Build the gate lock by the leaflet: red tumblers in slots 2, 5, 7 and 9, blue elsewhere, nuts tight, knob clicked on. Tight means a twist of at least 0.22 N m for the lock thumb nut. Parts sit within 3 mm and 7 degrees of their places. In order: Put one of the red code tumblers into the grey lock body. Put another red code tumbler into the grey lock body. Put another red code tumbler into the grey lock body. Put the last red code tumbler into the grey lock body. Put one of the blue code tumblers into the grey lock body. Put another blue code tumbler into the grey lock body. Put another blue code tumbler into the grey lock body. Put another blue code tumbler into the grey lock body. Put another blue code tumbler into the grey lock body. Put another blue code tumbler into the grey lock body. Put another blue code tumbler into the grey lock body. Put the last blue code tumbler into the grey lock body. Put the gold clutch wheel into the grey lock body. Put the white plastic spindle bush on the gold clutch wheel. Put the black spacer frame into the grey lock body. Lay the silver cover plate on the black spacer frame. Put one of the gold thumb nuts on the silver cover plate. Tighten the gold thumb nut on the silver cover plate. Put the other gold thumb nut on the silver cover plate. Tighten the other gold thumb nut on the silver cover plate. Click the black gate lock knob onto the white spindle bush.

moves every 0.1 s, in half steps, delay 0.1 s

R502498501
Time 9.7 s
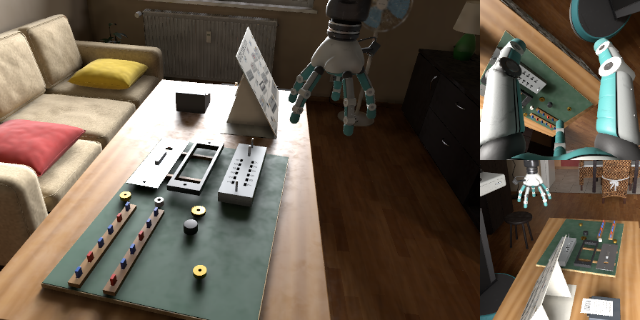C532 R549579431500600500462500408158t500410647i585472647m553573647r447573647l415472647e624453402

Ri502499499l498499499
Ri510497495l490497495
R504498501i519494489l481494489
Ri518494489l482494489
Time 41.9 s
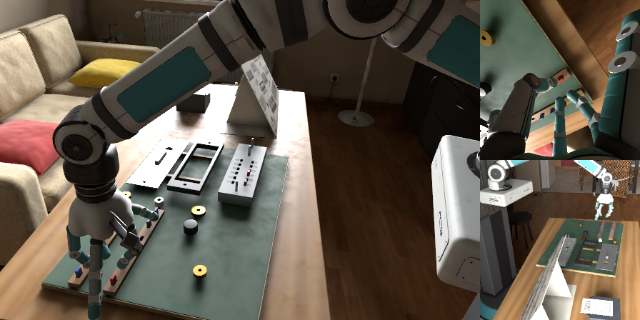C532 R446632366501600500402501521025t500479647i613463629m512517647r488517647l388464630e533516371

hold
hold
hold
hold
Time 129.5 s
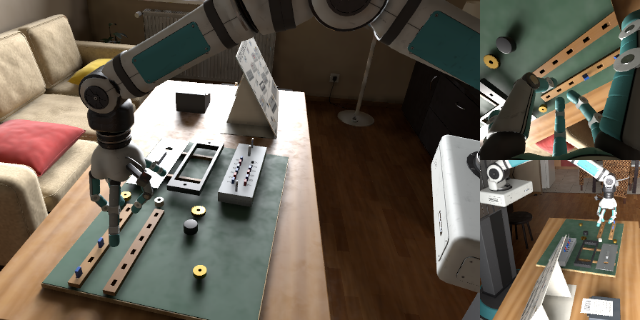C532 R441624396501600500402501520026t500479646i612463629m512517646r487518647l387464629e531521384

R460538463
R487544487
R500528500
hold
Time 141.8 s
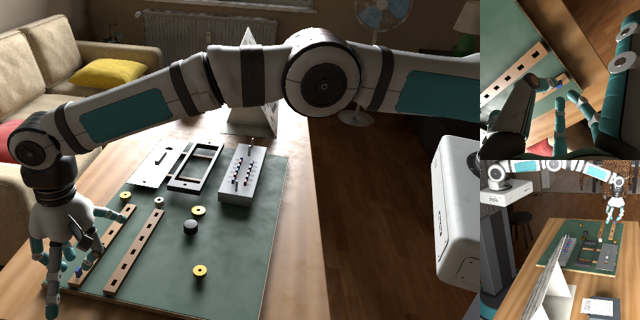C532 R429633369501600500402501521025t500479647i613464629m513517647r488517646l388463629e526540372

hold
hold
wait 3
R504496501
hold
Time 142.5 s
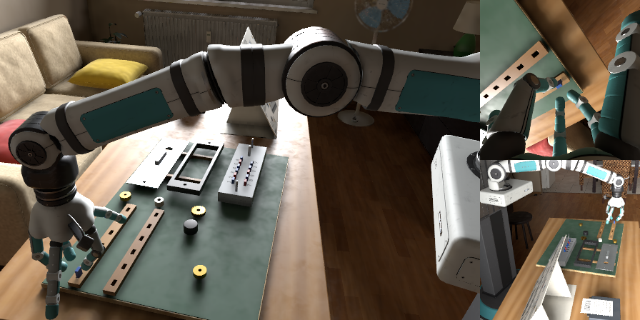C532 R429633369501600500402501521025t500479647i613464629m513517647r488517646l388463629e526539372

hold
hold
R505512504
R505526504t500502500m498498500r501499500
R503524502t500505500m497496500r502496500
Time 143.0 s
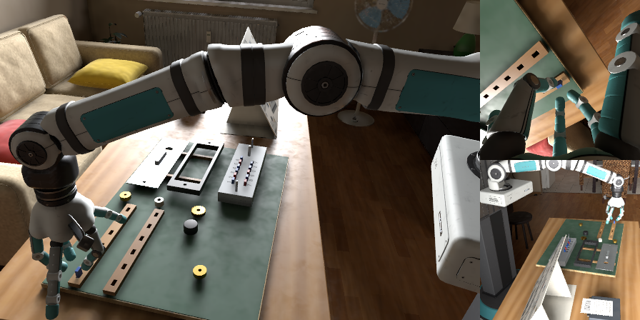C532 R429635370501600500402501521025t500479647i613464629m513517647r488517646l388463629e526541373

R503512502t500505500m496495500
Rt500505500m496495499r503496500
R504498501t500505500m496495499r503496500
Rt500505500m497495500r503496500
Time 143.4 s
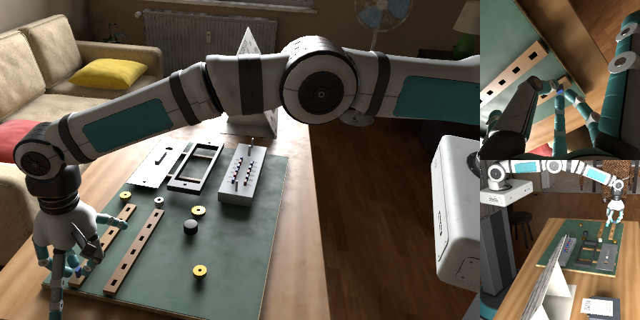C532 R429638370501600500402501521014t500485647i613464629m508512647r490513647l388463629e526542373

Rt500505500m497496500r503496500
Rt500505500m497496500r503496500
Rt500502500m496495502r504496500
Rt500500499m499499499r505495500
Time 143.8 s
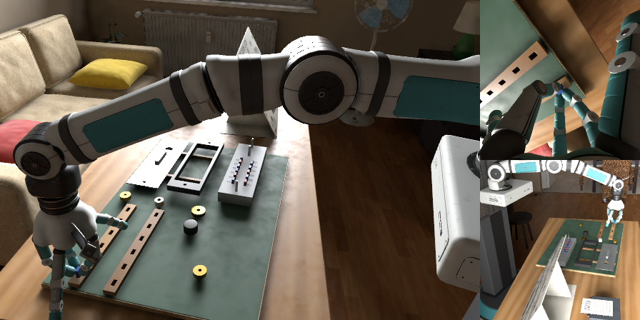C532 R429638370501600500402501521006t500490648i613464629m506508648r493509648l388463629e526542373

Rt500505497m496496496r503497497l500500501
Rt500511494i498500502m494493492r505493494l502501502
Rt500515492i494501505m491489491r508491491l506502505
R504494501t500514492i493502506r508489491l506502505
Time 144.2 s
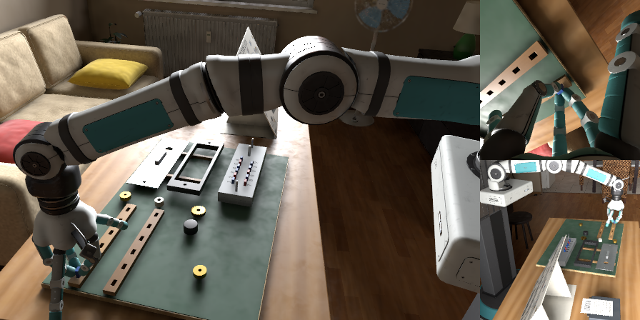C532 R429638370501600500402501521004t500491647i612464630m506508648r493508647l388464630e526543373

R503476502i492503507l506502505
R503454502i495502504m491488491l506502505
R505434504i497501503l506502505
R513428510r508490492l506502504
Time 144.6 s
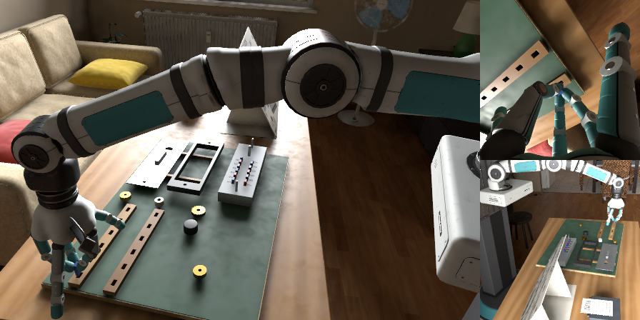C532 R429632370500600500402501521003t500491646i602467638m506508647r493508647l396466636e527536373

R530442534i498501501l506502504
R549462557l507502504
R564482574r508490493l507502504
R571492581l507502504
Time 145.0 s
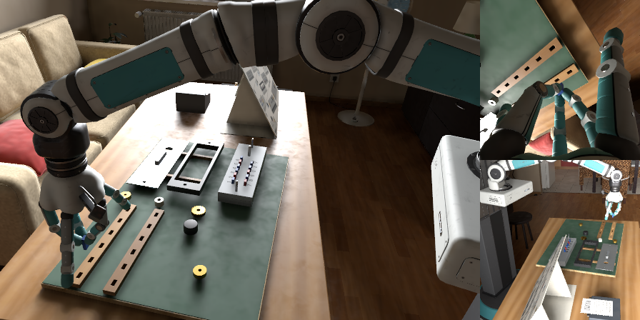C532 R436622378500600500402500521003t500491646i596469642m506508647r494508647l403469641e532518378

R574498584l506502503
R574496584
R572496583
R572498583
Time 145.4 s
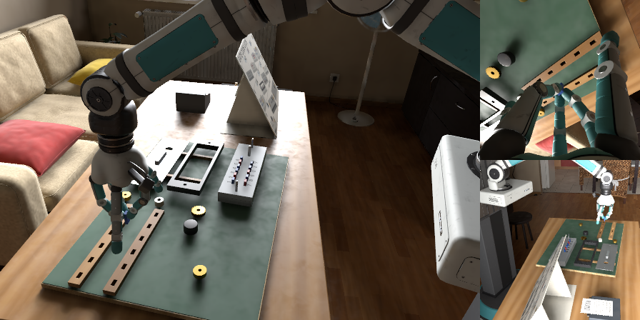C532 R452621396500600499402500521003t500491646i595469643m506508647r493508647l410471645e540505386

R572498583
R571498584
R571498584
R574498584
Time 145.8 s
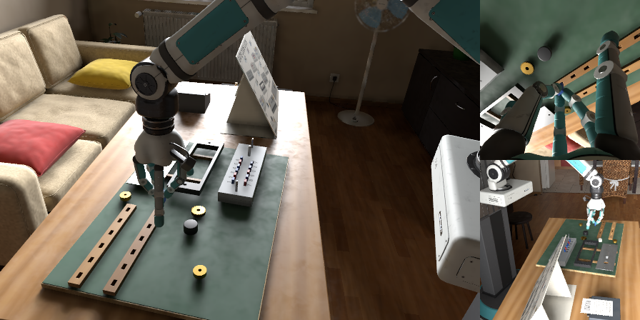C532 R467621414500600499402500521003t500491646i595469643m506508647r493508647l410471645e547497394

R572496583
R572496583
R571498584m490489491
R571498584
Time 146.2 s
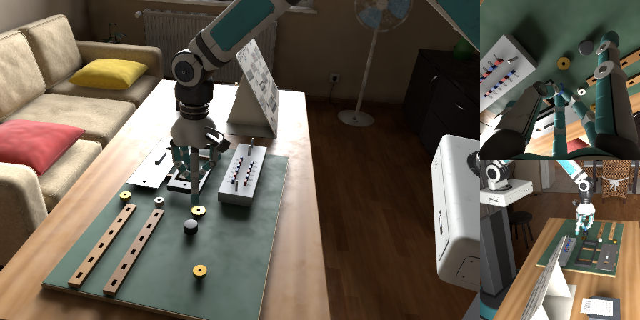C532 R482621432500600499402500521003t500491646i595469643m506508647r493508647l410471645e554492402

R572498583
R572498583
R572500583
R572498583
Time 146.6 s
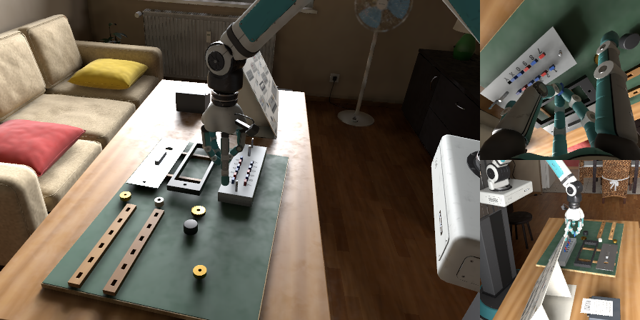C532 R497621449500600499402500521003t500491646i595469643m506508647r493508647l410471645e562490410

R569498583r509491493
R566502578503498500500
R551518555
R529528531500500500500
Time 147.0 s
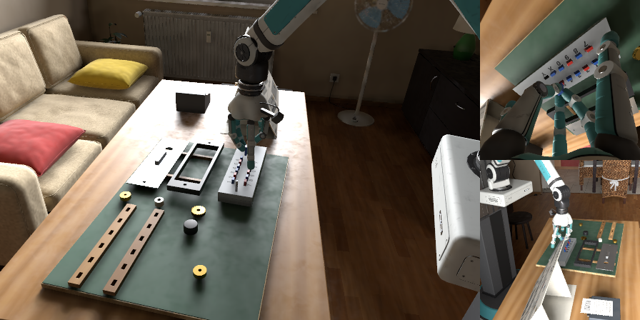C532 R511622466500600500402500520003t500492646i595469643m506508647r493509647l410471645e567490417

R513520513
hold
hold
R501498498
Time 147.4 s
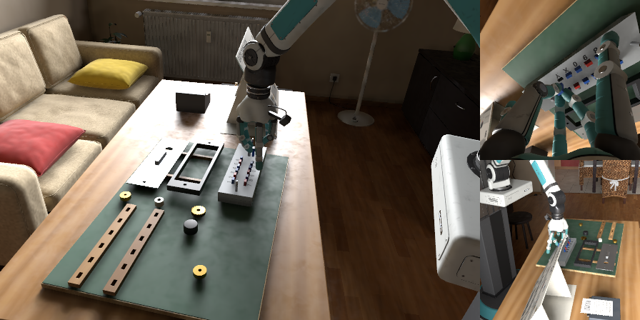C532 R514626469500600499402500520003t500492646i595469643m506508647r493509647l410471645e567492419

hold
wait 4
R501498498
R500500497t499512492m489488490
hold
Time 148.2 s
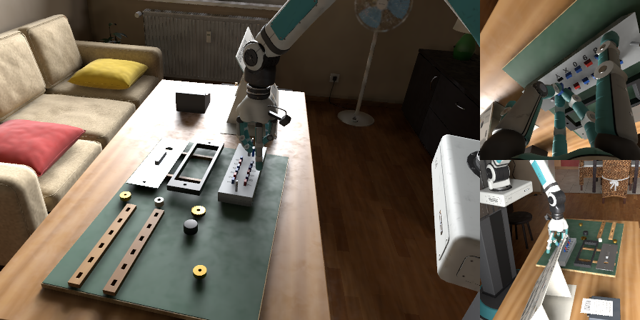C532 R513626469500600500402500520003t500492646i595469643m506508647r493509647l410471645e567492419

R501498498
hold
R503500500
R503510500500508500500
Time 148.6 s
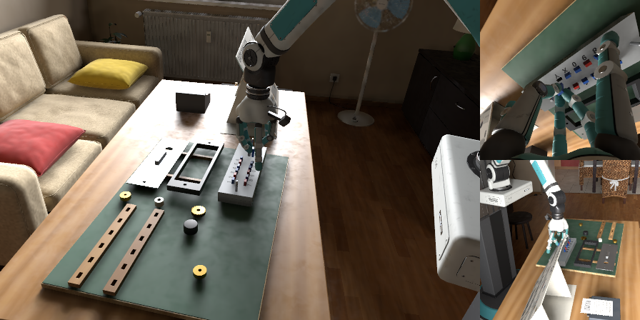C532 R513626469500600500402500520003t500491646i595469643m505508647r493509647l410471645e567492419

R503518500500514500500t499512493r509492493
R501520498500510500500
R501516498500506500500
R503514500
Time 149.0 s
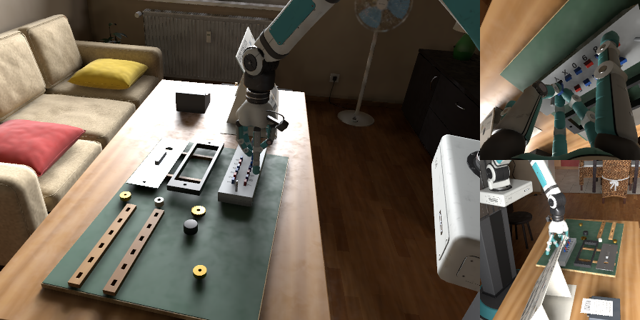C532 R513630469500600499404500527003t500491646i595469643m505508647r493509647l410471645e565494420

R503512500
hold
hold
hold
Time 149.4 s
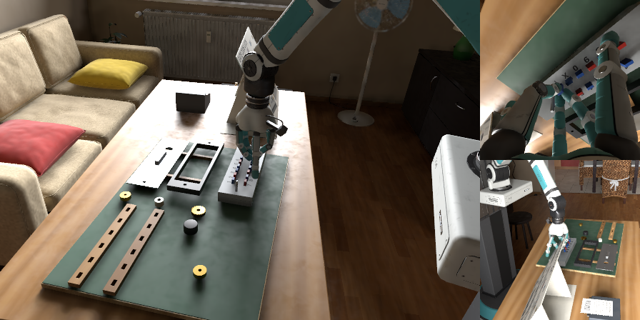C532 R514632469500600500404500528003t500491646i595469643m505508647r493509647l410471645e565495421

R500504500t499512493
R500510500t499509495i504499498m491491493r507494495
R501510498t500503499i501499499m497497498r502498499
R503504500t500499500i499500500m500501500r500501500
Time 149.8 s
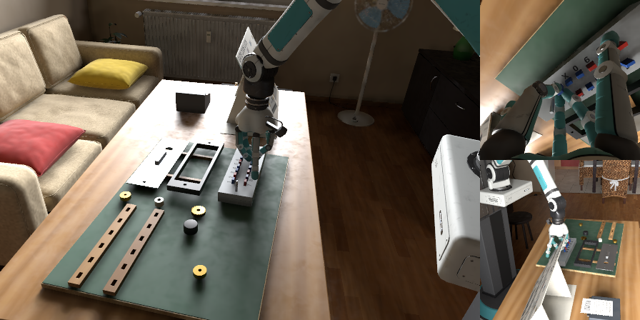C532 R513633469500600500404500528003t500491646i596469642m506508647r493509647l410471645e564496422

R503500500i499500501r500501500
Rt500500499i497501502m500501499r500501499
R501500498t500500499m501501499r500501499
Rt500497500i502499499m502503500r499502500l496499498
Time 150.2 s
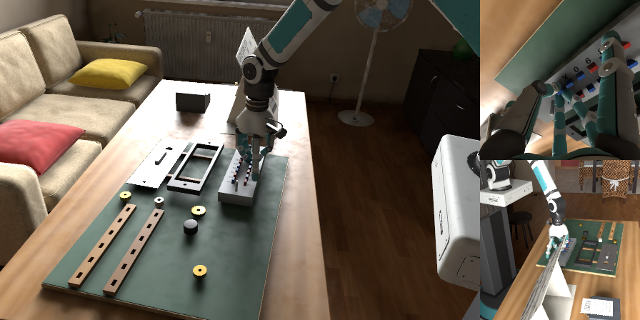C532 R513634469500600500404500528007t500489647i595469643m506509647r492510647l410471645e564496422

Rt500492500i509497494m504505500r497505500l490497494
Rt500492500i513496491m505506500r497505500l485495491
Rt500495500i508498494m504505500r497505500l485495490
Ri509497493m502503500r499502500l487496491
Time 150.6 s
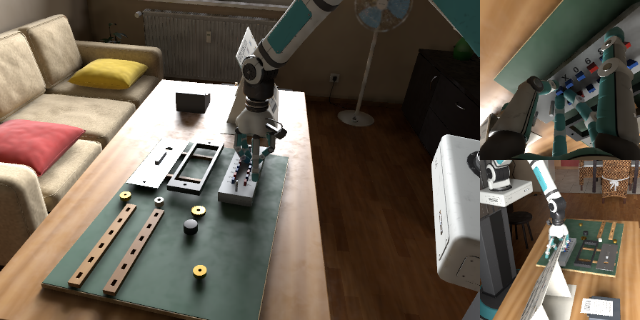C532 R513634469500600500404500528019t500482646i603467638m510514647r490514647l399467638e564496422

Ri507498494l492497493
Ri508497493l495498496
R500496500t500499500i507498494m501503501r499501500
R501478498i504499496l496499496
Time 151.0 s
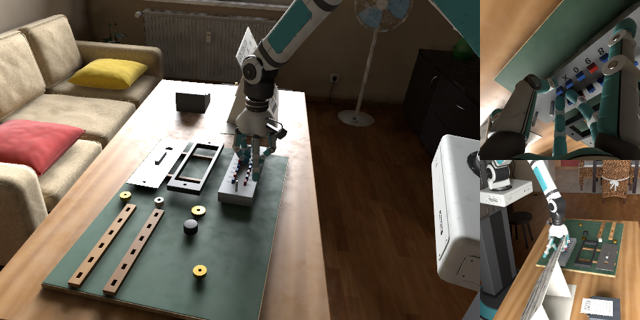C532 R513634469500600500404500528021t500481647i609465633m511515646r489515647l390464632e564496422

R499460494t500498500i503499497m502503501l497499497
R486452476500496500500t500497500m502503500r498503500
R470454454500490500500t500498500m501501500r499501500
R455472431500486500500t500496500m502502500r498503500
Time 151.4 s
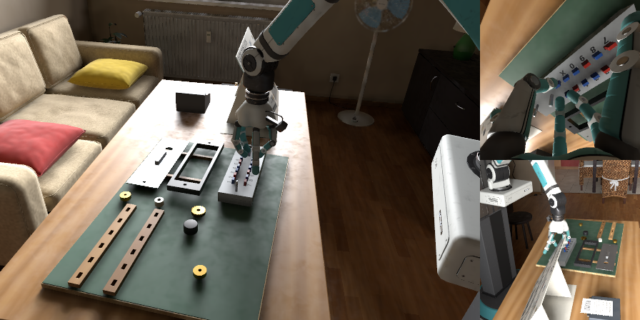C532 R511626465500600500403500526027t500478647i613464629m513518647r487517647l389464631e565491416

R448490421500486500500t500499500m501501500r499501500
R445498415500486500500t500496500m502503500r498504500
R445498415500484500500t500499500m501501500r499502500
R445498415499484502500t500496500m503503500r497504500
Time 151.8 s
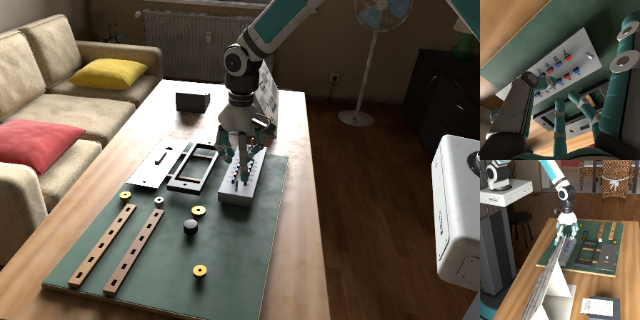C532 R500624449501600500401501515033t500475647i613464629m514520647r486520647l389464631e560490408

R445498415499484502500t500499500m501501500r499501500
R443498417500484500500t500496500m503504500r497503500
R446502419500486500500t500499500m501501500r499501500
R456520430499488502500t500496500m502503500r498503500
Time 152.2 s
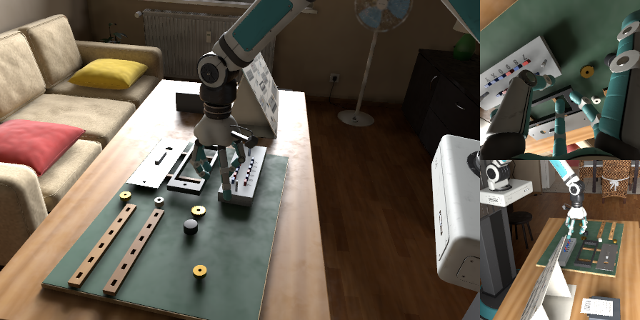C532 R487624431501600501400501504039t500472647i613464629m516522647r484522647l389464631e554492400

R467540446499490502500
R482548471
R495544491
R502526501
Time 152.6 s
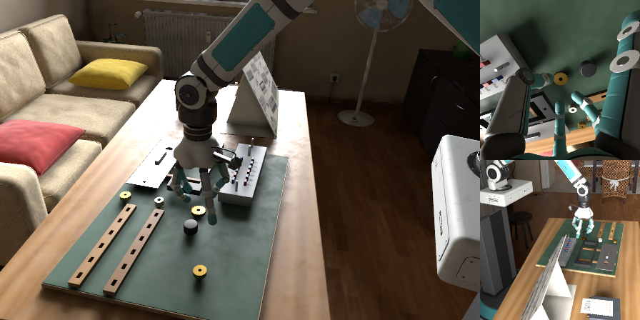C532 R480632421501600500400501498045t500469647i613464629m518524647r482525647l389464631e548498397

hold
hold
hold
hold
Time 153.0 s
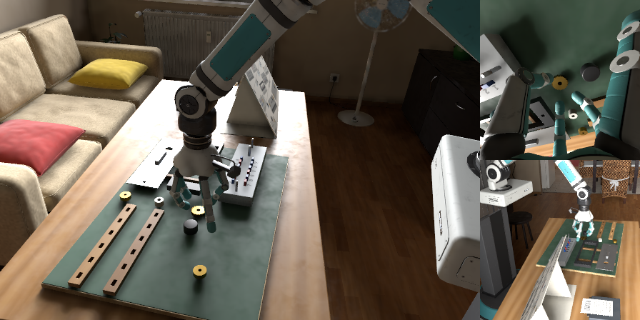C532 R480635421500600500400500498045t500469647i613464629m518524647r482525647l389464631e547498398

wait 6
R503510502
R503524502t500502500m498498500r501499500
R503528502t500505500m497495500r503496500
R502522501t500505500m497495500
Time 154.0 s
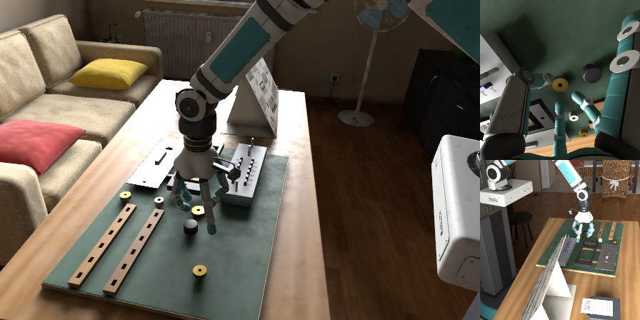C532 R480638421500600500400500498043t500470647i613464629m517524647r482524647l389464631e546501398

R503510500t500505500m497495500r503496500
R503502500t500505500m496495500r503496500
Rt500505500m496495500r503496500
Rt500505500m496495500r503496500
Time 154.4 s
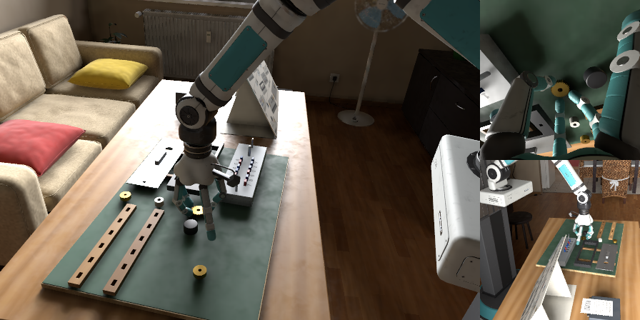C532 R480640421500600500400500498030t500477647i613464629m513518647r486519647l389464630e545502399

Rt500505500m499499499r503496500
Rt500500499r503496500
R503500502r503495500
Rt500507497i498500502m495493497r503495497l500500499
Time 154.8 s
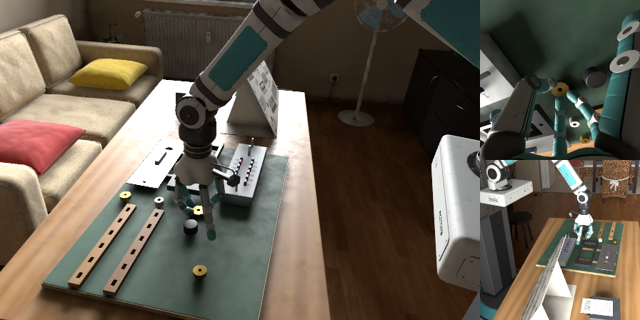C532 R480640421500600500400500498024t500479646i613464629m512517647r489516648l389464630e545502399

Ri496501504r502496497l501500501
Rr502497497l501501501
hold
Rt500504498r502498498l501500501
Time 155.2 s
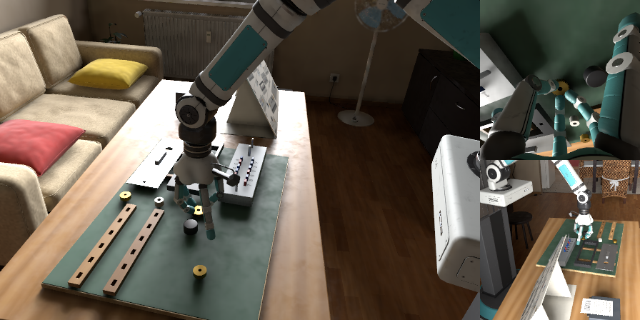C532 R480640421500600500400500498017t500484645i610464632m510514646r490513645l391465632e545502399

Rt500505497i499501501m496494497r502497498l503501502
R504500501t500506497i498501501
R504496501i498501502m495493496r503496497l503501502
R504490501t500507496i497501502r504495497l505502504
R503482500t500508495i495501504m495492495l506502504
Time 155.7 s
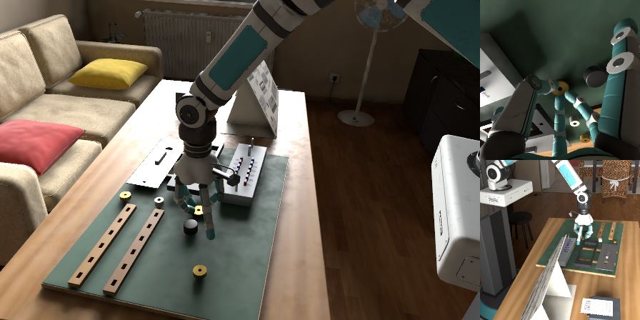C532 R481640421500600500400500498017t500483645i607465634m510514646r490513645l394466635e546501399

R502474501t500509495i497501502m494492495r505494496
R502470501t500510495i496501502m494491495l504501503
R502480501t500511494i497501502m493490494r505493495l503501502
Ri495501503r506492495l503501502
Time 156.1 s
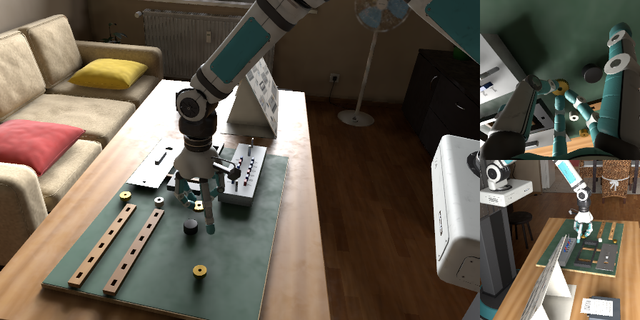C532 R481635421500600500400500498017t500484645i602467638m510514646r490513645l400468639e547498398

Rt500512493i495502503m492489493l503501502
Rt500513492i495502503m492488492r507491494l503501502
R503494500
R503476500t500515491i497501502m491487491r508490493l503501501
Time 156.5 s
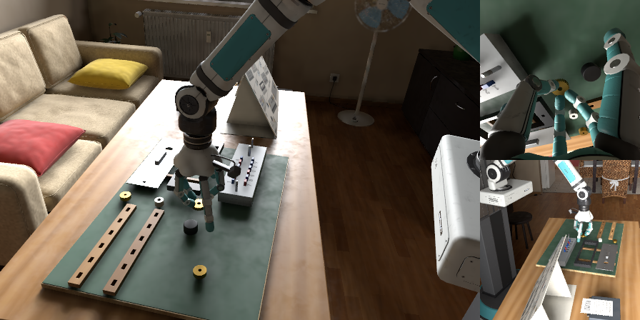C532 R480635421500600500400500498017t500484645i597469641m510514646r491513645l404469642e547498398

R503454502
R508434512t500516490i497501502m490486490r508489492l503501501
R516428525498504499500t500517489i497501502r509488491l502501501
R531450555498514499500t500518489i497501502m489485489l503501502
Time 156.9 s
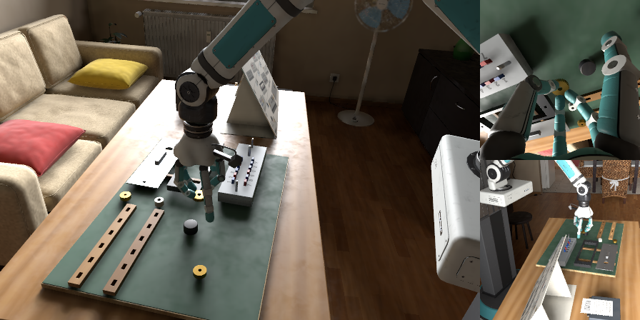C532 R481624423500600500400500498016t500484645i594470643m510514646r491513645l407470643e553492397

R544478580500522500500
R551494594500526500500
R552496595500526500500
R554498593500526500500
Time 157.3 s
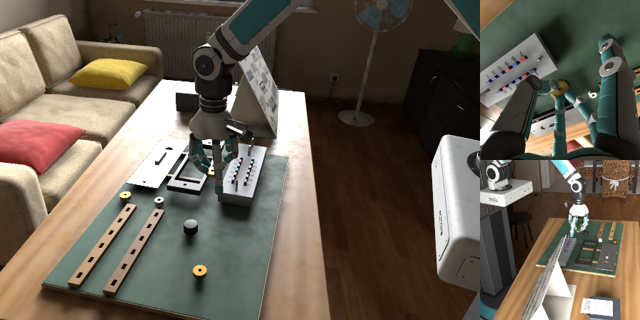C532 R490620439500600500401500515016t500484645i591470645m510514646r491513645l409471644e559490405

R554498593500524500500r509487491l502500501
R554498593501524498500
R552498592501524498500
R551498594503526500500
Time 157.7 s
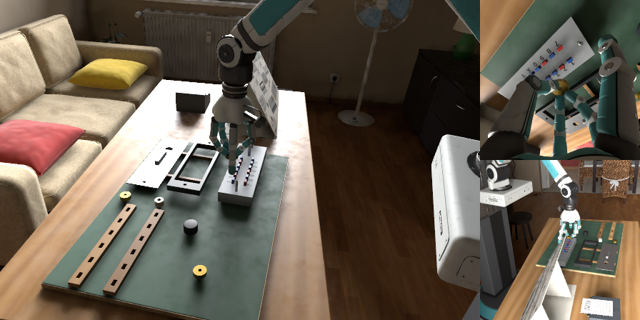C532 R501620459500600499405501532016t500484645i591471645m510514646r490513645l411471645e564491414

R550500588502524501500
R539506567500518500500
R525510543500512500500
R512508520
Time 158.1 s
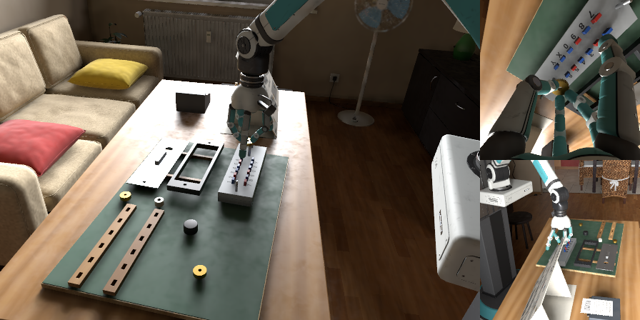C532 R510621476500600499412500547016t500484645i591471645m510514646r490513645l411471645e567494422

hold
R501498498
R501498498
hold
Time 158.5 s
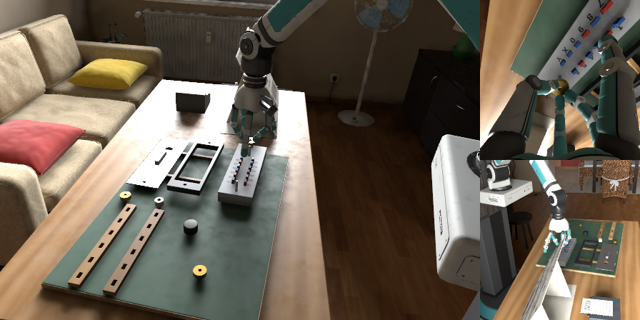C532 R511622477500600500412500548016t500484645i591471645m510514646r490513645l411471645e567494422

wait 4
R501498498
hold
hold
R501506498
R501512498
R501514498
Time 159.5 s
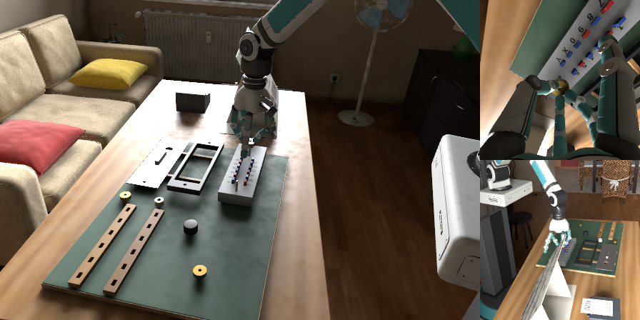C532 R511624477500600500412500548016t500484645i591471645m510514646r490513645l411471645e566495423

R501512498
R501508498
hold
hold
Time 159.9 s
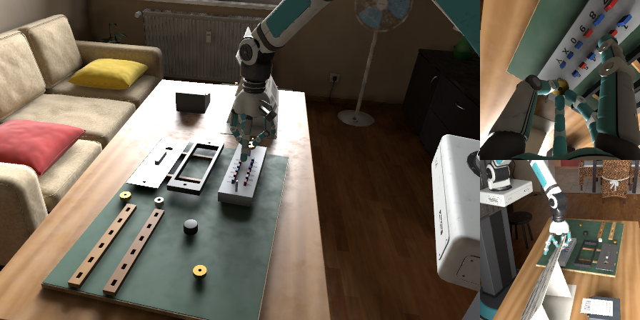C532 R511625477500600500412500548016t500484645i591471645m509514646r490513645l411471645e566496423

hold
R502506497
R502512497
R501510498
hold
